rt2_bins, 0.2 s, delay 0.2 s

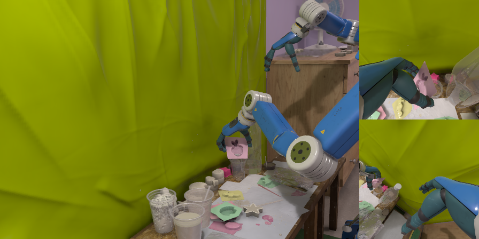R 492 -127 406, 0 0 -100, 100 0 0, 96, tips 15 -12 123, 21 106 124, 4 106 125. L 593 64 146, 5 -43 -90, -92 -37 13, 78, tips 15 0 125, 21 -93 125, 4 -92 125. Camera -4 1224 593, 57 -78 -25, -82 -57 -7

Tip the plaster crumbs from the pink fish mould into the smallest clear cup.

0 128 128 128 128 128 128 0 128 128 128 128 128 128 128 128 128 133 119 127 109 125 128 88 128 128 128 128 128 128 128 128 128
